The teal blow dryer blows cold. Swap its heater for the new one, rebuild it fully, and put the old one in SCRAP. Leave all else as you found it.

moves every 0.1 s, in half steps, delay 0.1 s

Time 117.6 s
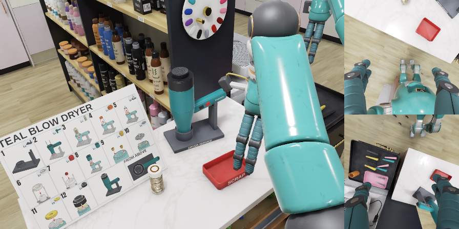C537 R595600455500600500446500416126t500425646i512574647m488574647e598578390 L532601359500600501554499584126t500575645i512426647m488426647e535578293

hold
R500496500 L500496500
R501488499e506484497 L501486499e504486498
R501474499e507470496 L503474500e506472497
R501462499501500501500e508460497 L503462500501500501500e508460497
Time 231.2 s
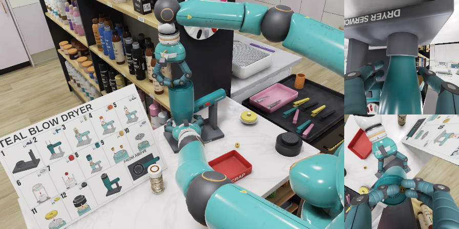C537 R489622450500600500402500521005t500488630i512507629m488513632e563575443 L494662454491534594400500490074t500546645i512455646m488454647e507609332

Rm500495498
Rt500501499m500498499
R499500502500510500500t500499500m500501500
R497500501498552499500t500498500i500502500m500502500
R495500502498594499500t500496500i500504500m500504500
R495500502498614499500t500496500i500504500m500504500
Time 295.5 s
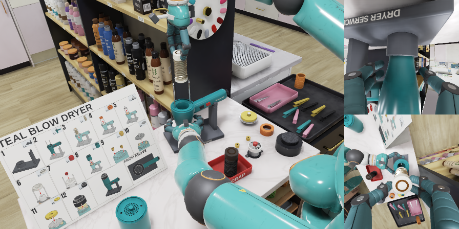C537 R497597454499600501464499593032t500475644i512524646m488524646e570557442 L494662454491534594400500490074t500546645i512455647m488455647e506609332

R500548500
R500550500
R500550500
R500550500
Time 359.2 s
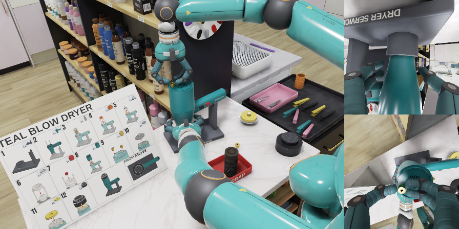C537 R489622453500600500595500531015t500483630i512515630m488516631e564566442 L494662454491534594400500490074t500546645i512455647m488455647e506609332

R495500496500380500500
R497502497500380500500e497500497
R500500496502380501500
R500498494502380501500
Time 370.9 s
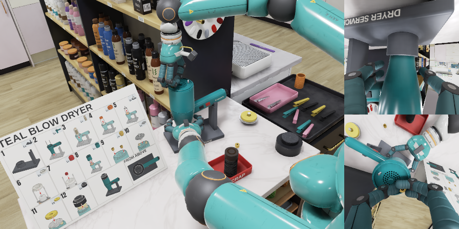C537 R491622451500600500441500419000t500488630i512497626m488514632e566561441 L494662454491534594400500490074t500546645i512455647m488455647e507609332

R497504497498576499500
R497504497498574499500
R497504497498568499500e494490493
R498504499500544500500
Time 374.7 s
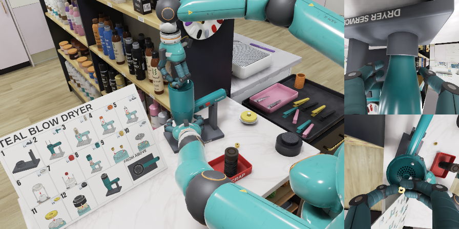C537 R490622453500600500569500428005t500486630i512505629m488512631e565564442 L494662454491534594400500490074t500546645i512455647m488455647e507609332

R503502497500574500500
R501502498498576499500t500508496i500498499m500491496
R501502498497574501500
R502502496500574500500t500509495i500498499m500489495
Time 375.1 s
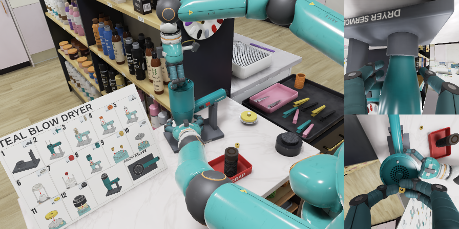C537 R491622452500600500522500402004t500487630i512503628m488513631e565563442 L494662454491534594400500490074t500546645i512455647m488455647e507609332

R502502496500576500500
R500502496498574499500t500510494i500498499m500488494e500488496
R499502497498574499500
R497502497500576500500t500511493i500498499m500487493
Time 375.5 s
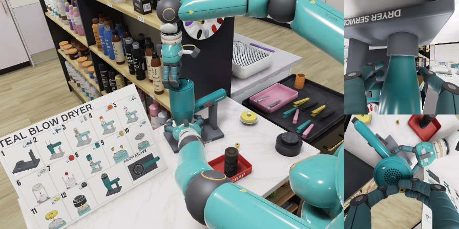C537 R491622451500600500467500406003t500487630i512501627m488513631e566561442 L494662454491534594400500490074t500546645i512455647m488455647e507609332

R497502497500576500500
R499502497497574501500t500511493i500498499m500485493
R497502497497574501500
R497502497498574499500t500513492i500498499m500484492
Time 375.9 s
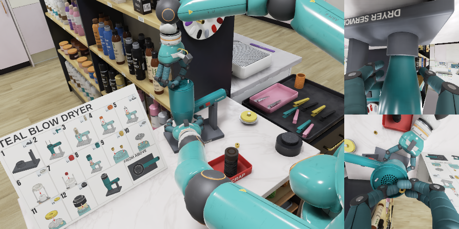C537 R491622450500600500422500438002t500487630i512500626m488513632e565560441 L494662454491534594400500490074t500546645i512455647m488455647e506609332

R497502497500574500500
R496502498500570500500t500514491i500497499m500483491
R498504499498544499500m500482490
R498504499498516499500t500515490i500497498m500481489
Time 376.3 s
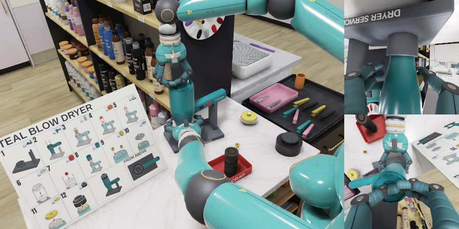C537 R490622450500600500401500484001t500488630i512499626m488514632e565559440 L494662454491534594400500490074t500546645i512455647m488455647e506609332

hold
hold
R500500500500500500500
hold
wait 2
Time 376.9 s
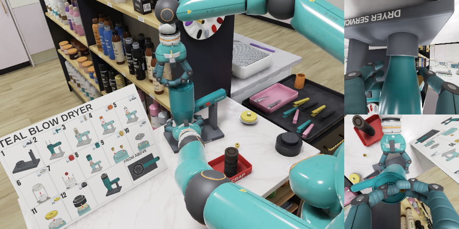C537 R490622450500600500401500488001t500488630i512498626m488514632e564559440 L494662454491534594400500490074t500546645i512455647m488455647e506609332

R500502500500498500500t500510494i500498499m500487494
R500504500t500502499i500499500m500497499
R500504500500498500500t500499500i500501500m500501500
R500504500501490498500t500497500i500503500m500503500
R502504501501448498500t500496500i500504500m500504500
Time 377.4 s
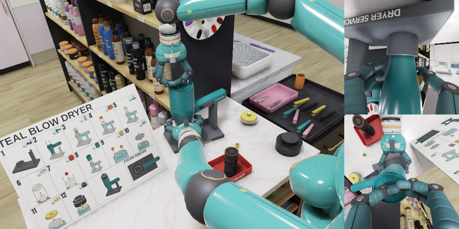C537 R490622450500600500401500487001t500488630i512498626m488514632e565559440 L494662454491534594400500490074t500546645i512455647m488455647e506609332

R504502502500404500500t500494500i500510501m500506500
R505500504502386501500t500496499i500512503m500503499
R505498504502382501500i500511503m500499499
R504500506503380499500i500507503m500497499
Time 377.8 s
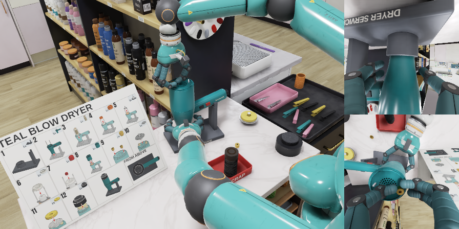C537 R490623450500600500418500443011t500483630i512505627m488518632e565561441 L494662454491534594400500490074t500546645i512455647m488455647e506609332

R501500507503380499500t500501500i500504502
R500500506500380500500
R498500506500380500500
R498500506502380501500t500501500i500501500
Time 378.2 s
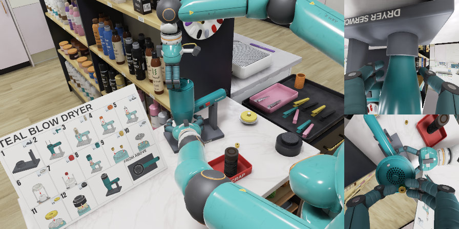C537 R491622451500600500493500400015t500482629i512514630m488516631e566563442 L494662454491534594400500490074t500546645i512455647m488455647e506609332

R498502506503380499500e496504498
R496500505503380499500
R493500501502380501500
R495502502502380501500
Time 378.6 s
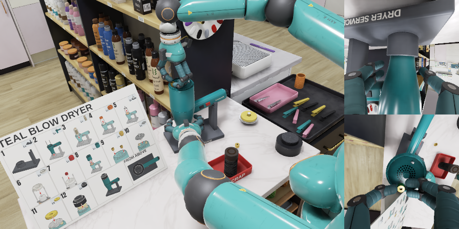C537 R490622453500600500580500440015t500483630i512515630m488516631e565565442 L494662454491534594400500490074t500546645i512455647m488455647e506609332

R495502502502380501500
R494500500503380499500
R494500498503380499500
R493500495502380501500
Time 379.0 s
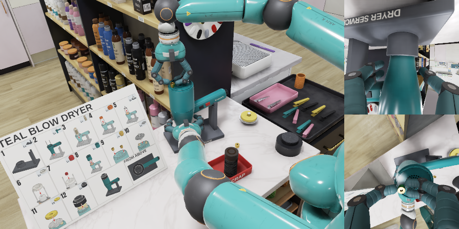C537 R489623453500600500599500514015t500483629i512515630m488516631e563567442 L494662454491534594400500490074t500546645i512455647m488455647e506609332

R495500496500380500500
R498500495503380499500
R500500496503380499500e501498498
R500500494502380501500
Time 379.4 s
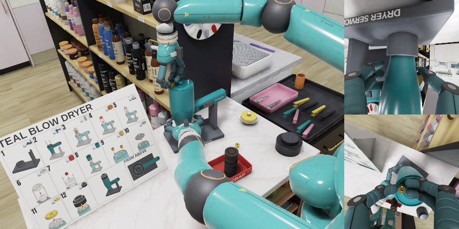C537 R488623452500600500541500591015t500483629i512515630m488516631e562569442 L494662454491534594400500490074t500546645i512455647m488455647e506609332

R500500494500380500500
R502502494501380498500
R502500494503380499500
R504500495502380501500
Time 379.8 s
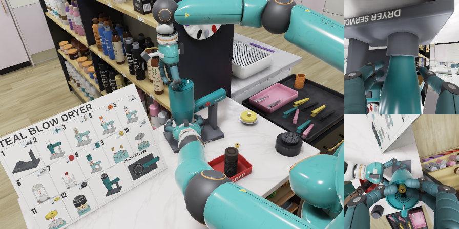C537 R488623451500600500455500589015t500483629i512515630m488516631e563569442 L494662454491534594400500490074t500546645i512455647m488455647e506609332

R505500498500388500500
R504500500500430500500
R502500501500474500500
R500500500
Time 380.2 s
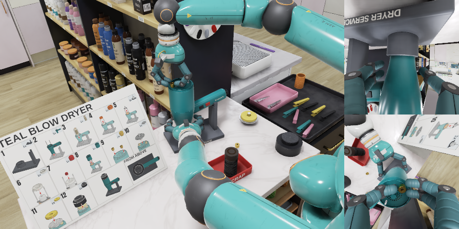C537 R489623450500600500406500535015t500483629i512515630m488516631e564570443 L494662454491534594400500490074t500546645i512455647m488455647e506609332

hold
Rt500504500i500496500m500495499
Rt500505500m500494499
R500500500500502500500i500495501
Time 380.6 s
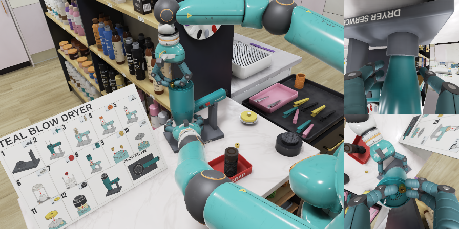C537 R489623450500600500406500533011t500485630i512513630m488514631e564570443 L494662454491534594400500490074t500546645i512455647m488455647e506609332

Rt500499500i500495500m500499500
R500502500500502500500i500495500
Ri500495500
R500500500500504500500t500503499i500499499m500497499
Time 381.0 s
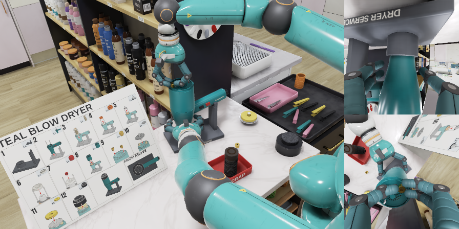C537 R489623450500600500406500534007t500486630i512508631m488512631e564570443 L494662454491534594400500490074t500546645i512455647m488455647e506609332

R500500500500518500500t500504498i500499498
R497500501500536500500i500499499m500496499
R497502501500554500500t500504498m500496498
R497502501500568500500i500499500m500495498
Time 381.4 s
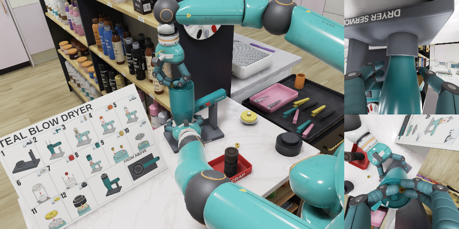C537 R489622450500600500414500551005t500487629i512506629m488512631e564570443 L494662454491534594400500490074t500546645i512455647m488455647e506609332

R497500503498574499500t500504498
R497500503498576499500t500505498i500499499m500494497e495492496
R498502504500574500500i500498499m500493497
R498502504500574500500t500506497m500492496
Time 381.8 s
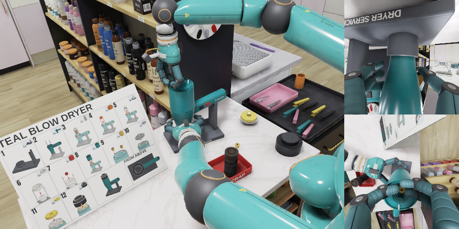C537 R488622451500600500454500589004t500487629i512505629m488513631e563569442 L494662454491534594400500490074t500546645i512455647m488455647e506609332

R498500504499576502500i500498499
R500500500500490500500t500507496i500498499m500491495
Rt500508496i500498499m500490495
Ri500498499 L500500500
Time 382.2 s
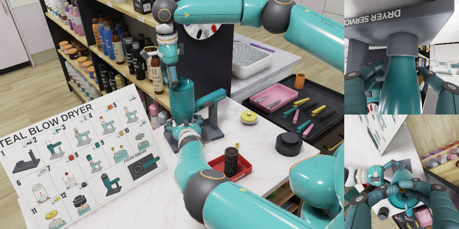C537 R488622451501600500470500595003t500488629i512503628m488513631e563569442 L494662454491534594400500490074t500546645i512455647m488455647e506609333

Rt500508495i500498499m500489494
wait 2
Rt500509494i500499499m500487493
Rt500510494i500498499
R500500500499502502500
R501502503499504502500t500511493i500498499m500485492
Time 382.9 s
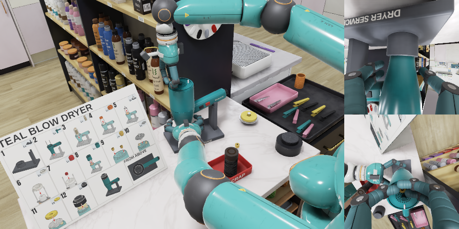C537 R488622451500600500469500595001t500488630i512500626m488513632e562569442 L494662454491534594400500490074t500546645i512455647m488455647e506609333

R501502503500520500500
R499502502500536500500t500512493i500497499m500484492
R499502502500528500500
Rt500513492m500483491
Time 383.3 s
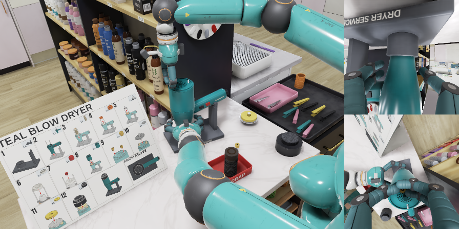C537 R488622451500600500485500599001t500489630i512499627m488514632e563569442 L494662454491534594400500490074t500546645i512455647m488455647e506609333

Rt500514491i500496498m500482490
hold
Rt500512493i500497498m500484492
R500502500498502499500t500505497i500499499m500494497
Rt500499500i500501500m500501500
Rt500498500i500503500m500502500
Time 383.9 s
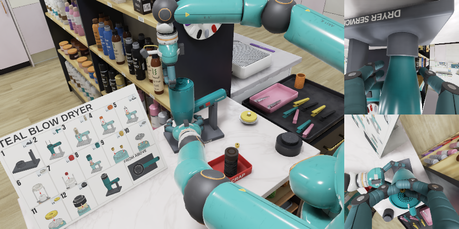C537 R488622451500600500487500599000t500489630i512498627m488514632e563569442 L494662454491534594400500490074t500546645i512455647m488455647e506609333

Rt500496500i500504500m500504500
Rt500495500i500505500m500505500
R499498502t500493500i500513502m500504499
R500486500t500497500i500513503m500500499
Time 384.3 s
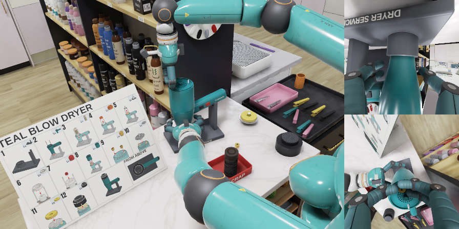C537 R488622451500600500487500599007t500485630i512502627m488517632e563569442 L494662454491534594400500490074t500546645i512455647m488455647e506609333

R500470500i500511503
R503454499500508500500
R510448497500522500500
R542454491500542500500
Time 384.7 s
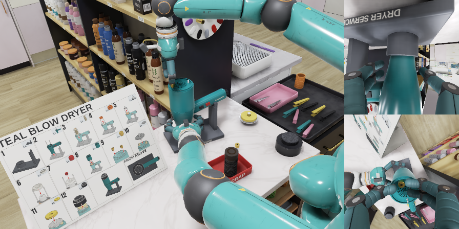C537 R488618451500600500488500599017t500482630i512514630m488518631e562566441 L494662454491534594400500490074t500546645i512455647m488455647e506608333

R580470483500562500500
R603490480500576500500m500499499e607476544
R608508479497580501500e610480537
R602530479496580500500
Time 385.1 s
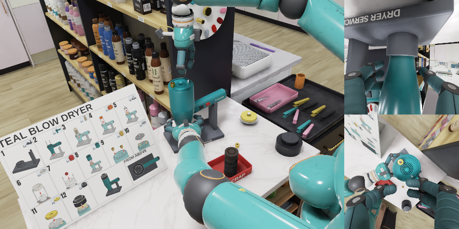C537 R500610449500600501524499597017t500482630i512516630m488517631e578561448 L494662454491534594400500490074t500546645i512455647m488455647e506608333

R593548480496580498500
R578572484498582499500
R564586487498582499500
R557594489496580498500
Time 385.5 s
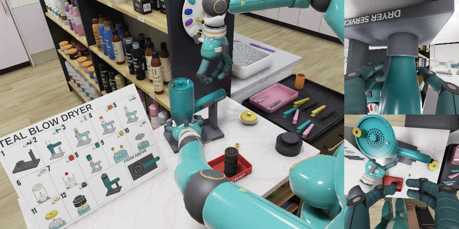C537 R523620445499600501580500560017t500482630i512516630m488517630e598561453 L494662454491534594400500490074t500546645i512455647m488455647e506609332

R554596490498580499500
R552596489498580499500
R549598490497580501500
R540592493499574502500e518516503
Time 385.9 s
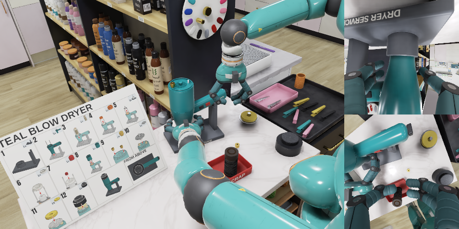C537 R535640442500600500600500505017t500482630i512516630m488517630e607566455 L494662454491534594400500490074t500546645i512455647m488455647e506608333

R531584493500564500500
R519576497500544500500
R509574499498524499500
R503570499500510500500
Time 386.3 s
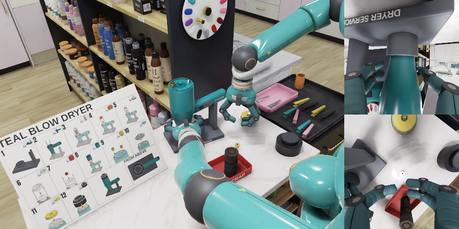C537 R542659441500600500592500460017t500482630i512516630m488517630e609570456 L494662454491534594400500490074t500546645i512455647m488455647e506609333

R500568500
R500554500500500500500
R500536500
R500518500
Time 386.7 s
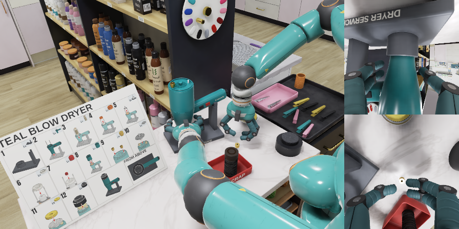C537 R542673441500600500590500456017t500482630i512516630m488517630e605577457 L494662454491534594400500490074t500546645i512455647m488455647e506609333

hold
hold
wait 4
R500510500
R500520500
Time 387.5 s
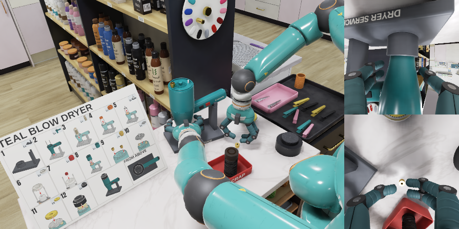C537 R542676441500600500590500456017t500482630i512516630m488517630e605578457 L494662454491534594400500490074t500546645i512455647m488455647e506609333

R500530500
R500532500e485510500
R500522500
hold
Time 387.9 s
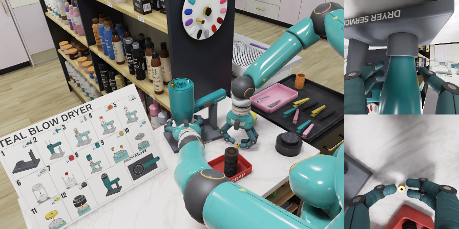C537 R543682441500600500590500456017t500482630i512516630m488517630e602580457 L494662454491534594400500490074t500546645i512455647m488455647e506609333

hold
hold
Rt500505499i500496500m500495500
hold
Rt500505499i500496500m500495500
